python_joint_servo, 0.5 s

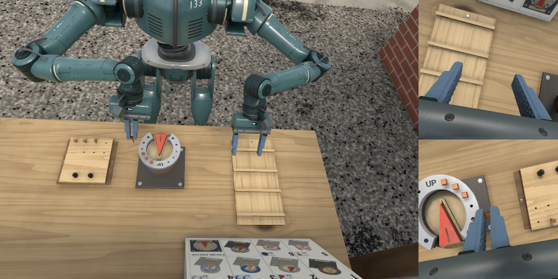R joints 77 35 -72 116 -118 102 74, 463 -120 196, 38 -5 -93, -1 -100 5, 8. L joints 64 55 -60 118 -125 87 56, 504 236 189, 52 0 -86, 1 -100 1, 70. Torso joints 438. Base. Camera 896 26 913, -51 11 -85, 3 99 11
right.servo_j([1.337, 0.613, -1.252, 2.032, -2.061, 1.777, 1.285])
right.gripper.move(0.008)
left.servo_j([1.112, 0.963, -1.041, 2.067, -2.189, 1.512, 0.981])
left.gripper.move(0.070)
torso.move(0.438)
base.move(0.000, 0.000, 0.000)

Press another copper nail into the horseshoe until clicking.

right.servo_j([1.354, 0.506, -1.275, 1.920, -2.080, 1.781, 1.281])
right.gripper.move(0.000)
left.servo_j([1.111, 0.964, -1.041, 2.067, -2.188, 1.511, 0.980])
